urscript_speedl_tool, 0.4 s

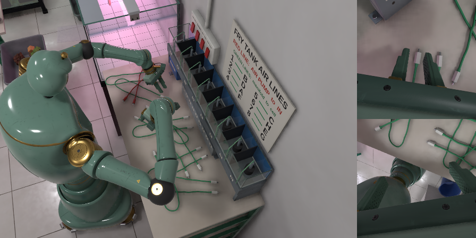R -89 1096 631, -21 96 16, 75 26 -60, 110. L -66 1284 986, 46 84 -28, -52 0 -85, 26. Base. Camera 1351, 1 85 53, 100 -2 0

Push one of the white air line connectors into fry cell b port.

speedl(in_tool([0.000, 0.000, 0.000, 0.00, 0.00, 0.00]), a=5) # right
rq_move(0) # right
speedl(in_tool([-0.027, 0.015, 0.049, 0.01, -0.03, -0.03]), a=5) # left
rq_move(195) # left
set_base([0.000, 0.000, 0.000])
